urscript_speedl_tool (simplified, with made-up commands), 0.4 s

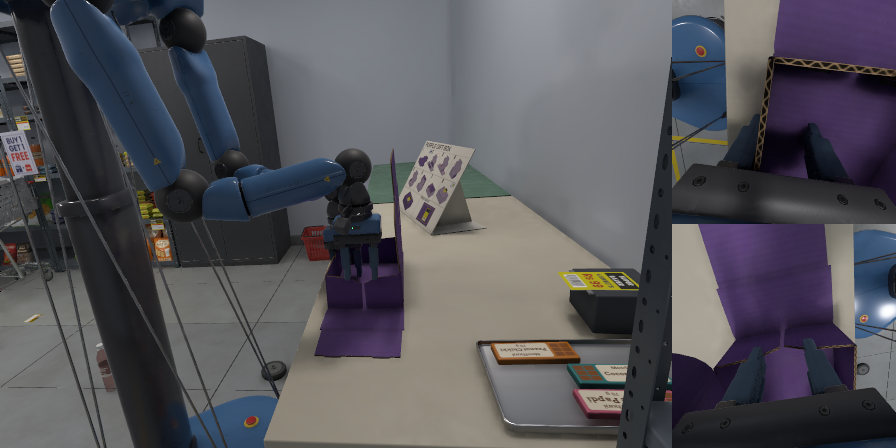R 22 335 756, 0 100 0, -99 0 16, 46. L -7 408 936, 3 100 0, 99 -3 -17, 50. Base. Camera 1222, -3 28 96, 100 9 0

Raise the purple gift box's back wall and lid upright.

right: speedl(in_tool([0.000, 0.000, 0.000, -0.01, 0.00, 0.00]), a=5)
right: rq_move(119)
left: speedl(in_tool([0.000, -0.021, -0.126, 0.00, -0.01, -0.01]), a=5)
left: rq_move(120)
set_base([0.000, 0.000, 0.000])
